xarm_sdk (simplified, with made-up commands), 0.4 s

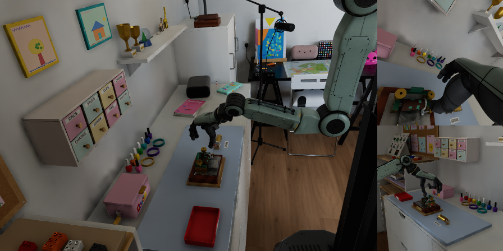R 569 -130 1004, 14 -12 -98, 76 -63 18, 69, tips 19 14 149, 31 102 150, 8 101 150, -13 49 80. Camera 500 873 1658, 11 -86 -49, -99 -5 -12
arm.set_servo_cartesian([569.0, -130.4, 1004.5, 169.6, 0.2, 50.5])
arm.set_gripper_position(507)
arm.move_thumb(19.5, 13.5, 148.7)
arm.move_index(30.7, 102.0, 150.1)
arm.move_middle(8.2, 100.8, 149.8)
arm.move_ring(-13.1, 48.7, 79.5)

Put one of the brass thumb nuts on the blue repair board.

arm.set_servo_cartesian([570.8, -127.5, 997.5, 175.6, 0.2, 17.6])
arm.set_gripper_position(282)
arm.move_thumb(19.5, 28.6, 148.8)
arm.move_index(30.8, 84.0, 150.2)
arm.move_middle(8.1, 82.8, 149.9)
